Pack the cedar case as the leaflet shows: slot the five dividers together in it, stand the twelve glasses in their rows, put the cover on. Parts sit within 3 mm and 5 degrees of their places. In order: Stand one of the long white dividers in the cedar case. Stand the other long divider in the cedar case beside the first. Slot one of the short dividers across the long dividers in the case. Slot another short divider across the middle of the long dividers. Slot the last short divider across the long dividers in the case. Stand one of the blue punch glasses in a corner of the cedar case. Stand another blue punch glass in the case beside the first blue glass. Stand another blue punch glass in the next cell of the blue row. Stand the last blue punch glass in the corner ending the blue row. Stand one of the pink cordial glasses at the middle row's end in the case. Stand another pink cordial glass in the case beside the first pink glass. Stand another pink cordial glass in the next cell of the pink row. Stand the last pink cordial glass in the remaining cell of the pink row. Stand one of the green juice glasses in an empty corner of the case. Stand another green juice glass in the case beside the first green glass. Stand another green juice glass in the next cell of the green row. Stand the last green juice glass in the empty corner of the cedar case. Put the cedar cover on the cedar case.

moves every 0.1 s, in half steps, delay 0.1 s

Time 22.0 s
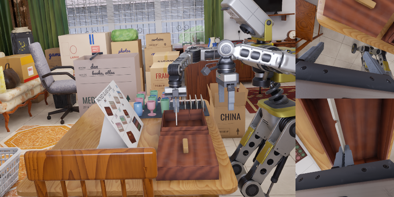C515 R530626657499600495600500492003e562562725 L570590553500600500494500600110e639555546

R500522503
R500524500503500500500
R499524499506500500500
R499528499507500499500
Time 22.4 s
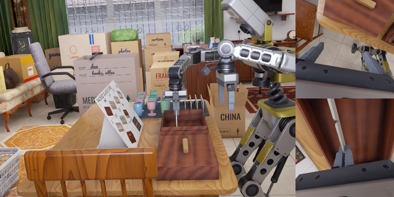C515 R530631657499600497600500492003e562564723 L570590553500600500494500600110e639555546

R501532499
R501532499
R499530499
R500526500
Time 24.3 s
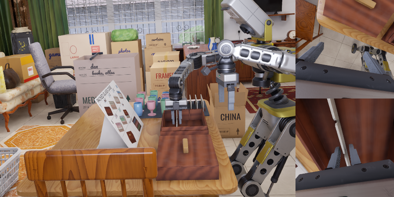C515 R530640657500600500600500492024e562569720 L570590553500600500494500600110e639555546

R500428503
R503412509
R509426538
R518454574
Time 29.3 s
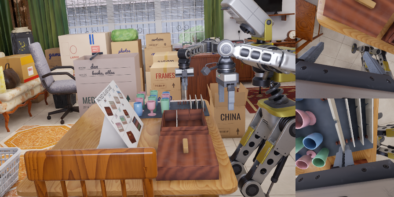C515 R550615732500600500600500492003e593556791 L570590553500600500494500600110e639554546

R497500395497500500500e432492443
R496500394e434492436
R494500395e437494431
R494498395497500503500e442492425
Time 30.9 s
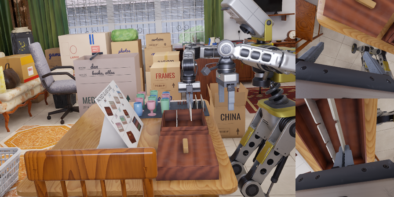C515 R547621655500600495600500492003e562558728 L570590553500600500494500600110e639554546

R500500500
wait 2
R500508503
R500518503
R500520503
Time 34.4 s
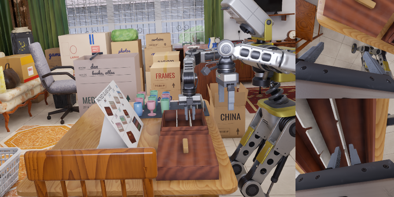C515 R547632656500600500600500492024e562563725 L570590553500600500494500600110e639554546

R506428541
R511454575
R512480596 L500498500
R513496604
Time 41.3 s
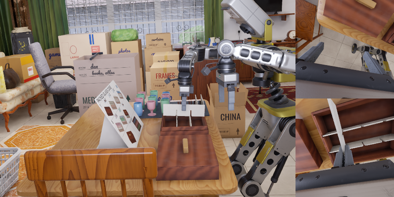C515 R538620639494600500508500600003e565559706 L570590553500600500494500600110e639555546

R500506500500500500500
hold
R499500501
hold
R500502500
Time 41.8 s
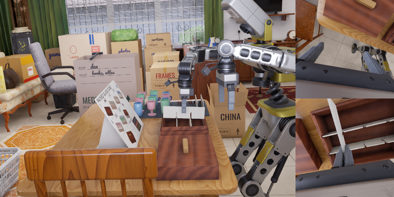C515 R537621639494600500508500600003e565559706 L570590553500600500494500600110e639555546

R499510501
R496518501501500501500
R497520500
R500516500
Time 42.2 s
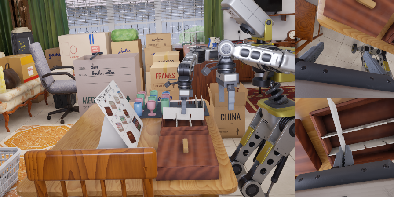C515 R537624639493600501508500600003e566561706 L570590553500600500494500600110e639555546

R503512500
R506510500
R503514500
R500518500499500499500
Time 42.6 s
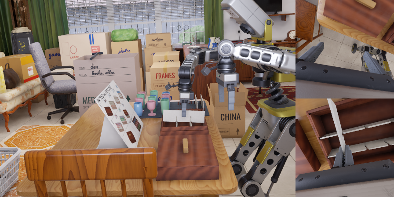C515 R538626639493600501508500600003e566562706 L570590553500600500494500600110e639555546

R497522500499500493500
R496522501499500490500
R497520500500500492500
R499520499
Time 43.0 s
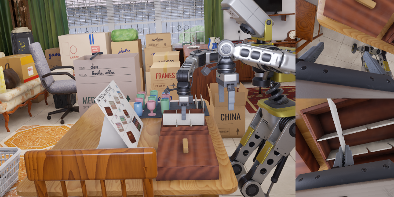C515 R537631639498600500508500600003e566566704 L570590553500600500494500600110e639555546

R500518500
R499518501
R500522500499500499500
R500526500
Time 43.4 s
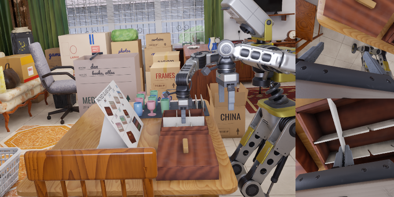C515 R537635639499600500508500600003e567568703 L570590553500600500494500600110e639555546

R500524500
R500520500
R500514500
R500510500
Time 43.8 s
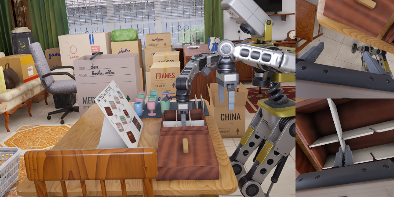C515 R537640639500600500508500600003e567571703 L570590553500600500494500600110e639555546

hold
hold
R500502500500500500521
hold
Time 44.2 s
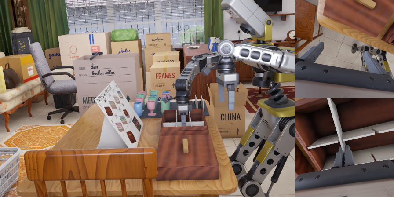C515 R537641639500600500508500600003e567571703 L570590553500600500494500600110e639555546

hold
hold
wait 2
R500480500
R500456500
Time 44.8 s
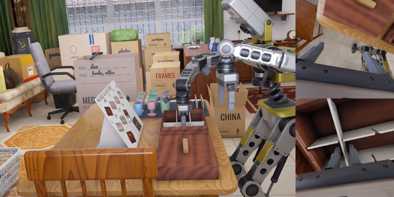C515 R537641639500600500508500600024e567570703 L570590553500600500494500600110e639555546

R500430500
R501414507500504500500
R509426536500514500500
R520450564500526500500
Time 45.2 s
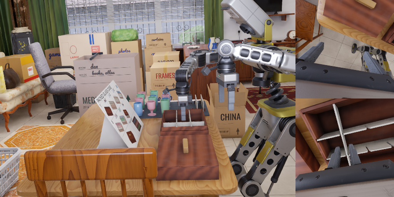C515 R537625640499600500511500599024e564561709 L570590553500600500494500600110e639555546

R523478583501534499500
R526496588501536499500
R527504593501536499500
R527504593500538500500
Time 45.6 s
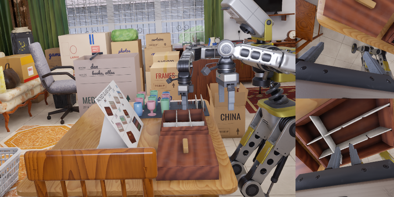C515 R543621658499600500535500594024e562558730 L570590553500600500494500600110e639555546

R527504593500538500500
R527506593500536497500e515490588
R527506593500536497500
R527504593501538499500
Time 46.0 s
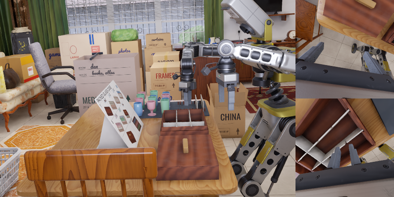C515 R548621679499600500559501580024e565556751 L570590553500600500494500600110e639555546

R527504593501538499500
R526504591501538499500
R526504591501536499500
R526504591501536499500
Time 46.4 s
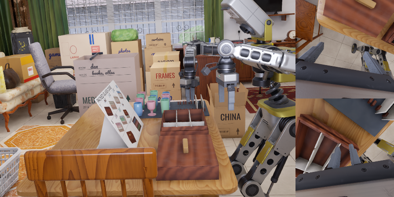C515 R554622699499600500580500560024e573556770 L570590553500600500494500600110e639555546

R528502590500536500500
R528502590500536500500
R526502591501536499500
R526504591501536499500
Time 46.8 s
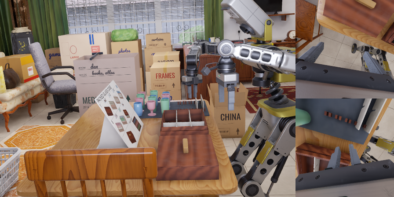C515 R560622719500600500593500536024e589558788 L570590553500600500494500600110e639555546

R528504590501536499500
R528504590501536499500
R526502586500536500500
R522502578500532500500
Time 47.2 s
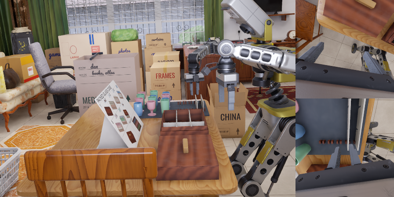C515 R566623739500600500600500508024e609560799 L570590553500600500494500600110e639555546

R517502561501524499500
R512502541501516499500
R505500520500508500500
hold
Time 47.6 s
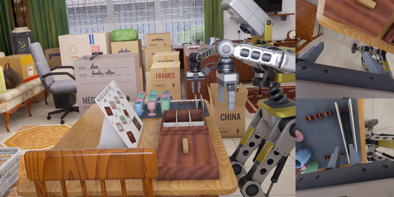C515 R569623751500600500600500492024e619562803 L570590553500600500494500600110e639555546

hold
hold
hold
R500520500
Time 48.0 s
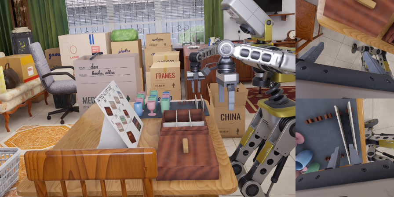C515 R569623751500600500600500492024e619562803 L570590553500600500494500600110e639555546

R500542500
R500558503
R500564503
R500558503
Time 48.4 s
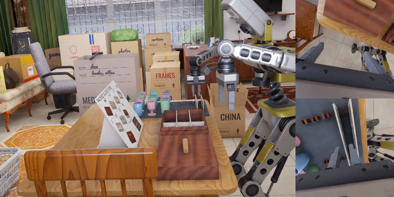C515 R569633751500600500600500492024e617563802 L570590553500600500494500600110e639555546

R499544501
R500522500
R500506500
hold
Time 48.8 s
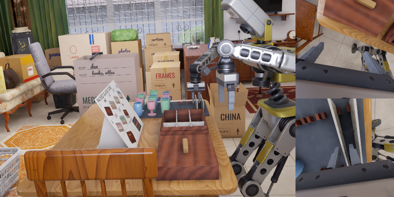C515 R569641752500600500600500492024e616564802 L570590553500600500494500600110e639555546

R500500500501500501476
hold
hold
hold
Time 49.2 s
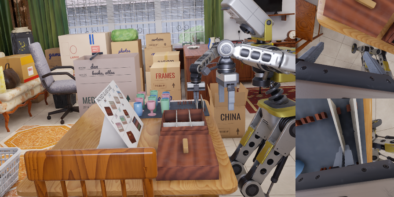C515 R569641752500600501600500492003e616564802 L570590553500600500494500600110e639555546

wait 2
R500480500
R500458500
R500434500
R500416497
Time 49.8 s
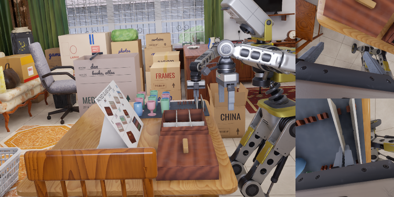C515 R569635752500600501600501492003e618563803 L570590553500600500494500600110e639555546

R495410483500492500500
R490418466500484500500e468478492 Le501500501
R483450447501474499500e441474482
R478480433500468500500
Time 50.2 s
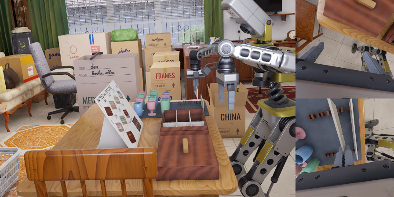C515 R567616746499600501600501500003e612559801 L570590553500600500494500600110e639555546

R476496426500466500500
R475500424500464500500
R475502424499464501500
R475500424500466503500
